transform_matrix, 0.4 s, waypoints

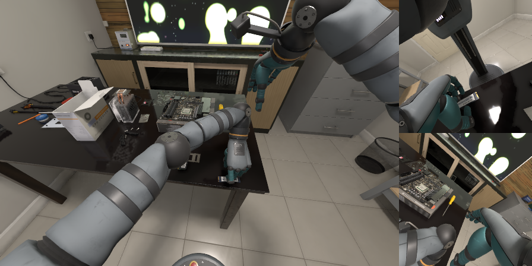R 518 -109 269, 0 0 -100, 100 0 0, 96, tips 15 -12 123, 21 106 124, 4 106 125, -13 107 122, -28 104 102. L 401 -55 25, -1 11 -99, 99 13 0, 17, tips 17 -24 106, 17 -69 107, 6 -43 75, -10 -40 66, -22 -39 59. Camera 138 9 460, 72 9 -68, 13 -99 0
right matrix: 0.001 1.000 -0.002 0.518 1.000 -0.001 0.001 -0.109 0.001 -0.002 -1.000 0.269; gripper: 0.096; thumb: 0.015 -0.012 0.123; index: 0.021 0.106 0.124; middle: 0.004 0.106 0.125; ring: -0.013 0.107 0.122; little: -0.028 0.104 0.102
left matrix: -0.134 0.991 -0.010 0.401 0.985 0.135 0.109 -0.055 0.109 0.004 -0.994 0.025; gripper: 0.017; thumb: 0.017 -0.024 0.106; index: 0.017 -0.069 0.107; middle: 0.006 -0.043 0.075; ring: -0.010 -0.040 0.066; little: -0.022 -0.039 0.059

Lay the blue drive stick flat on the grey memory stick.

right matrix: 0.001 1.000 -0.002 0.518 1.000 -0.001 0.000 -0.108 0.000 -0.002 -1.000 0.269
left matrix: -0.096 0.995 -0.007 0.392 0.990 0.096 0.104 -0.068 0.105 0.003 -0.995 0.025; middle: 0.006 -0.044 0.075; ring: -0.010 -0.041 0.066; little: -0.021 -0.039 0.059
